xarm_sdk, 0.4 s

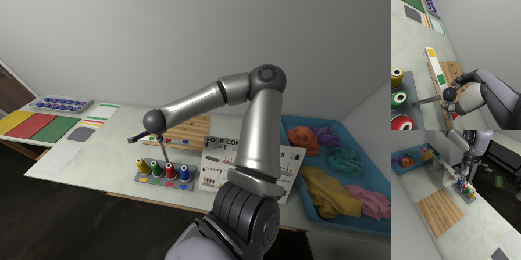R 460 -197 273, -1 1 -100, 89 -45 -1, 38, tips 13 14 105, 20 64 105, 5 64 105, -9 34 55. Base. Head -45 49. Camera 105 -58 715, 46 -47 -75, -71 -70 0
arm.set_servo_cartesian([460.2, -197.4, 272.9, -179.1, -0.1, 63.1])
arm.set_gripper_position(399)
arm.move_thumb(12.6, 14.1, 104.5)
arm.move_index(20.2, 64.5, 105.3)
arm.move_middle(5.5, 64.4, 105.2)
arm.move_ring(-8.5, 33.7, 55.3)
base.move(0.0, 0.0, 0.0)
head.move(-45.3, 48.7)

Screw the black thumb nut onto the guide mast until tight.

arm.set_servo_cartesian([460.1, -197.2, 273.7, -179.9, 0.1, 87.1])
arm.set_gripper_position(400)
arm.move_thumb(12.9, 14.5, 104.5)
arm.move_index(20.2, 64.6, 105.4)
arm.move_middle(5.5, 63.7, 105.2)
arm.move_ring(-8.6, 34.0, 54.5)
base.move(-0.1, 0.2, 0.0)
